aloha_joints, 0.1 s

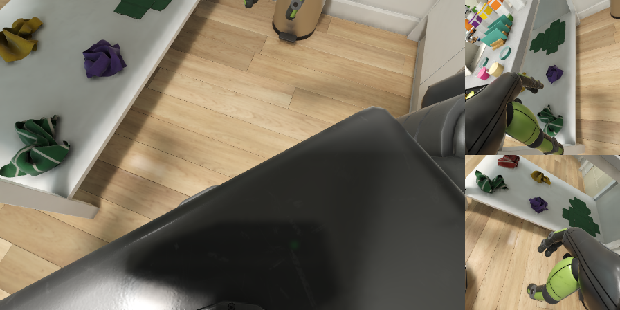R joints 105 80 -76 129 102 -79 28, 353 -251 711, -12 7 -99, 90 44 -8, 56, tips 15 11 124, 24 82 125, 6 83 125, -10 41 65, -21 39 59. L joints 101 60 -56 118 93 -97 38, 401 225 802, 0 0 -100, -94 34 0, 96, tips 15 10 124, 24 -104 125, 6 -104 125, -10 -40 66, -22 -39 59. Torso joints 20. Base. Head -29 69. Camera 69 -27 963, 32 -17 -93, -48 -88 0
[1.770, 1.056, -0.977, 2.053, 1.617, -1.696, 0.670, 1.00, 0.015, 0.010, 0.124, 0.024, -0.104, 0.125, 0.006, -0.104, 0.125, -0.010, -0.040, 0.066, -0.022, -0.039, 0.059, 1.831, 1.398, -1.323, 2.248, 1.772, -1.374, 0.497, 0.59, 0.015, 0.011, 0.124, 0.024, 0.082, 0.125, 0.006, 0.083, 0.125, -0.010, 0.041, 0.065, -0.021, 0.039, 0.059, 0.020, 0.000, 0.000, 0.000, -0.498, 1.199]

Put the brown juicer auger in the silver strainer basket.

[1.770, 1.055, -0.977, 2.054, 1.616, -1.696, 0.671, 1.00, 0.015, 0.010, 0.124, 0.024, -0.104, 0.125, 0.006, -0.104, 0.125, -0.010, -0.040, 0.067, -0.021, -0.039, 0.059, 1.718, 1.494, -1.377, 2.335, 1.687, -1.268, 0.435, 0.59, 0.015, 0.011, 0.124, 0.024, 0.082, 0.125, 0.007, 0.083, 0.125, -0.010, 0.040, 0.065, -0.021, 0.039, 0.060, 0.020, 0.000, 0.000, 0.000, -0.498, 1.199]
